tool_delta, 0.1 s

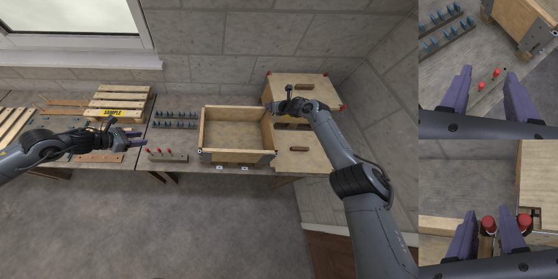R 349 615 554, -16 68 71, 98 0 22, 30. L -304 549 299, 55 71 44, 63 0 -78, 44. Base. Head 6 62. Camera 866, 0 88 47, 100 0 0

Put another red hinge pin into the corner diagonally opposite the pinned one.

R511501487500500500500 L494507521500499501492 B500500500 E500500
